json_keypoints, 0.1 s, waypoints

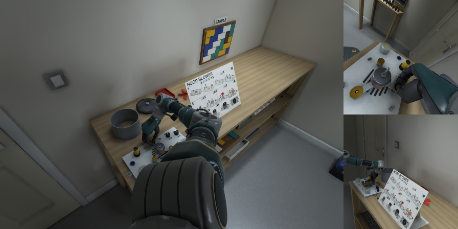R 227 -615 934, -5 6 -100, 72 69 0, 4, tips 16 43 119, 24 63 125, 6 62 124, -10 42 57, -22 41 52. Base. Head -83 43. Camera 61 -88 1628, 9 -73 -68, -99 -12 0
{"arm": {"points": [232.9, -622.0, 1054.0, 217.7, -623.3, 934.3, 235.3, -606.5, 934.4], "thumb": [16.2, 43.0, 119.3], "index": [23.5, 62.9, 125.0], "middle": [5.9, 61.8, 124.2], "ring": [-10.2, 42.2, 57.5], "little": [-21.5, 41.0, 52.5]}, "base": [0.0, 0.0, 0.000], "head": [-1.449, 0.747]}

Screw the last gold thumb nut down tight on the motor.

{"arm": {"points": [228.5, -620.4, 1050.0, 212.6, -620.3, 930.5, 232.0, -606.6, 930.3], "thumb": [16.2, 40.0, 121.3], "index": [23.5, 58.6, 124.2], "middle": [5.9, 59.5, 124.1], "ring": [-10.2, 41.6, 60.5], "little": [-21.1, 40.2, 54.5]}, "base": [-0.1, 0.4, 0.000], "head": [-1.435, 0.745]}
